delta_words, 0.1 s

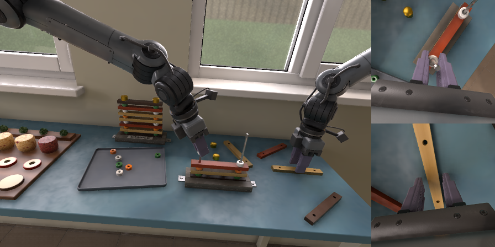R 412 400 530, 0 100 0, -5 0 -100, 36. L 65 309 462, 41 90 17, 39 0 -92, 19. Base. Camera 429, 3 45 89, 100 -6 0

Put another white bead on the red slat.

R left 1 down 7 L down 21 tipaway 0 close 19 B500500500
